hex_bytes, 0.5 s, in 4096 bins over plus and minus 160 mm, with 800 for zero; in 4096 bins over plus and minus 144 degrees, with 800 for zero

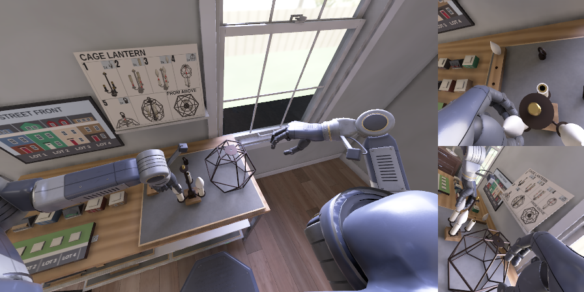R 222 393 349, -32 94 14, -86 -35 37, 36, tips 15 21 124, 23 72 125, 6 72 125, -10 40 66, -21 39 59. L -167 532 265, 34 93 -12, 72 -34 -60, 28, tips 15 -25 124, 24 -68 125, 6 -68 125, -10 -40 63, -21 -40 57. Base. Camera 706, 0 74 68, 100 0 0

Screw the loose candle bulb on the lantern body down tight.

803804800800800800A178008008008008008008008008008008008008008008008178068027A1707AA2DD27FB7EA7FE7FA80F7FA7FF80B7FB8018017DF8067F77DF800800800
